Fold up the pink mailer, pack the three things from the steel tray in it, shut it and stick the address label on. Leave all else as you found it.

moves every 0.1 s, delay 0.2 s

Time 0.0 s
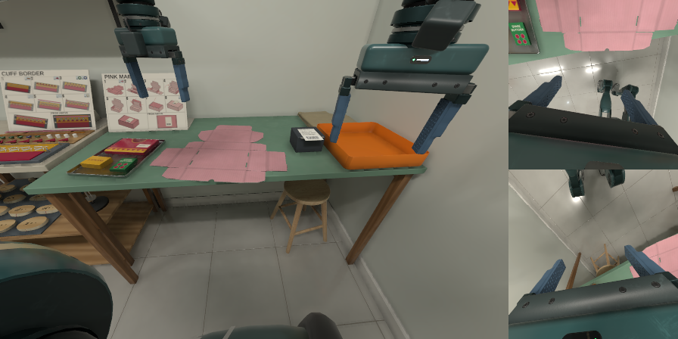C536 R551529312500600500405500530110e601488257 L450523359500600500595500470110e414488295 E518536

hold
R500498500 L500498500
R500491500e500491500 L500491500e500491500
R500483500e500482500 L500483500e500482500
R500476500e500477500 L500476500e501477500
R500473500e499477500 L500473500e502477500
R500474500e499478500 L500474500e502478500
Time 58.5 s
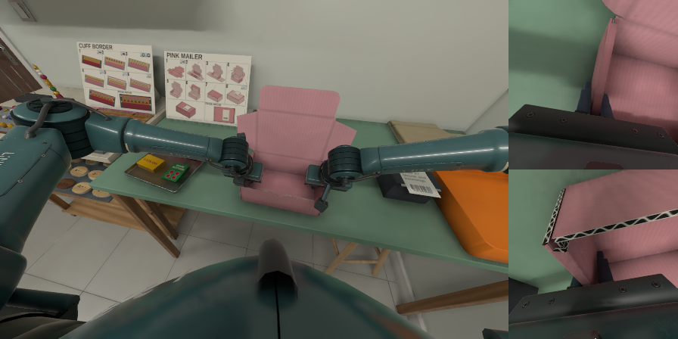C546 R555608340509589544403499523015e612526288 L497610347510590542598499478009e421538313 E505546

hold
hold
R499499500500500501497
R499499500500500501495
hold
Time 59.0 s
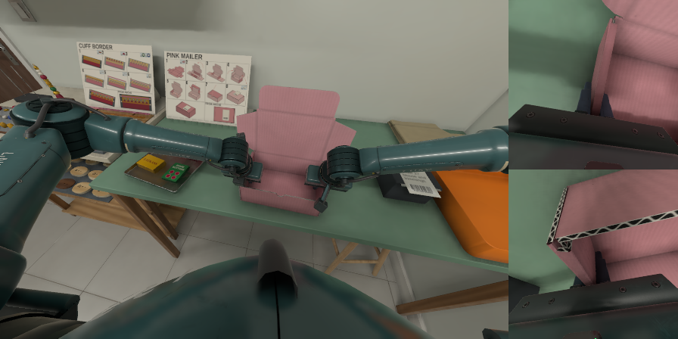C546 R556608340511589544403500524009e612526289 L497610347510590542598500478009e421537313 E505546

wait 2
R499510500
R498518500
R499519499
R499519499500499500500
hold
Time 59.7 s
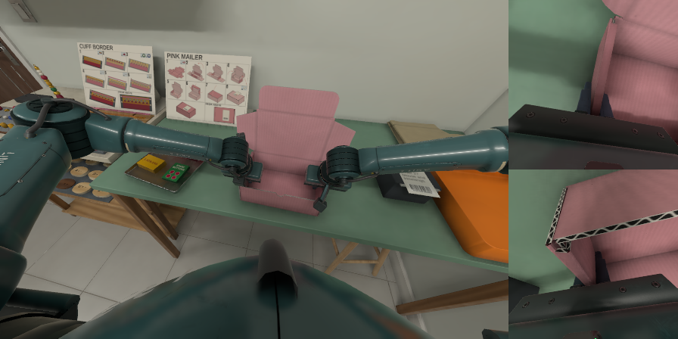C546 R555608341511589544403500524009e612527290 L496610348509590542598500479009e422538314 E505546

R500518499500499501510
R500518499500499501503
R500518499500499500503
hold
R501514500
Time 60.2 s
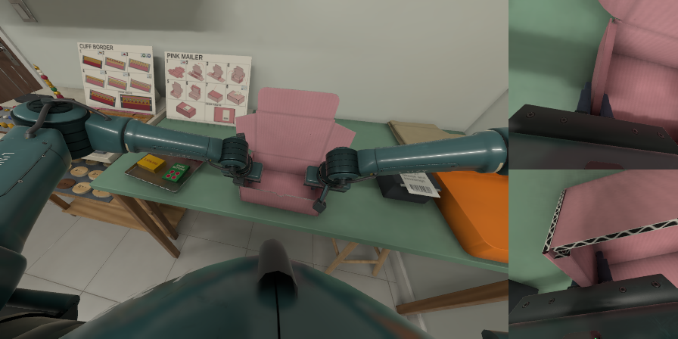C546 R555609340510590543403500523013e612527290 L496610348509590542598500479009e421538313 E505546

hold
hold
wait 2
R501507500501500500487 L501500500
R500500500 L500498500500500500500
R499488501501500500500 L500488500
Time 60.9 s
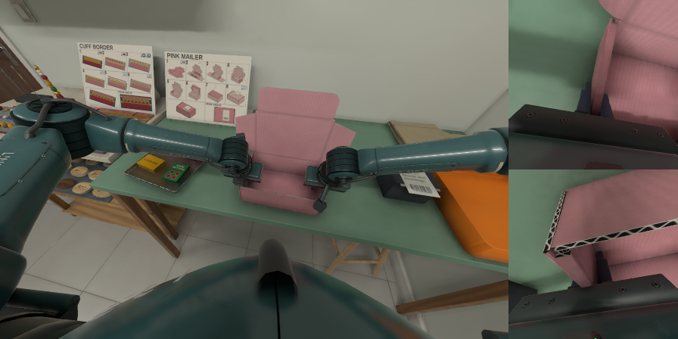C546 R555609340509590542403499523010e612527289 L496610347509590542598500479009e421537313 E505546

R498477501 L500478500
R499480500 L501482499
L501494499
hold
hold
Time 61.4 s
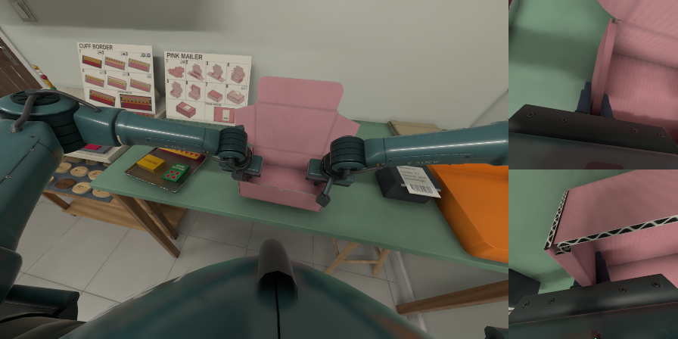C546 R555603340510590542403500523009e613524288 L496604347509590542598500479009e420534312 E505546

hold
B502504499
B506510497
R498500501 B510517495
L500501500 B513523494
B516528493
